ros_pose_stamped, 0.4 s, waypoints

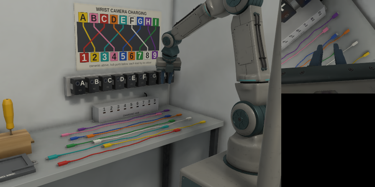R 557 -68 200, 36 -22 -91, -53 -85 -1, 25. Camera -347 766 401, 78 -59 -21, -60 -80 2
pose: {position: {x: 0.5572, y: -0.0677, z: 0.1998}, orientation: {x: 0.937, y: -0.272, z: 0.210, w: 0.056}}
gripper: {position: 0.0253}

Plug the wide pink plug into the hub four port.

pose: {position: {x: 0.5914, y: -0.0827, z: 0.1357}, orientation: {x: 0.854, y: -0.471, z: 0.202, w: 0.090}}
